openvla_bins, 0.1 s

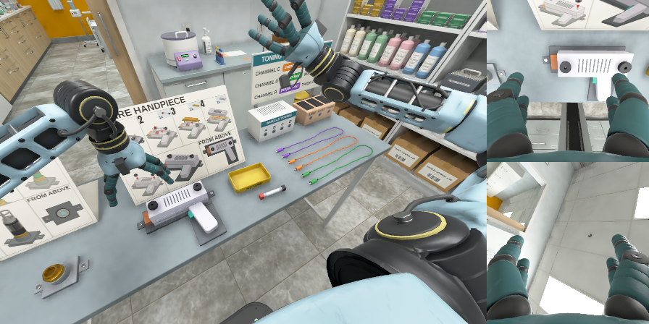R 43 -297 355, -81 -53 -23, 12 24 -96, 112, tips 19 -66 131, 19 66 131, -19 66 131, -19 -66 131. L -257 59 455, 0 70 72, 87 -35 34, 112, tips 19 66 131, 19 -66 131, -19 -66 131, -19 66 131. Base. Camera 535, 0 -70 -72

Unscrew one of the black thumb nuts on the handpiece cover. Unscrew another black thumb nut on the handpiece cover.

117 153 122 135 116 101 255 128 128 128 128 128 128 128 128 128 128 128 128 128 128 128 128 128 128 255 128 128 128 128 128 128 128 128 128 128 128 128 128 128 128
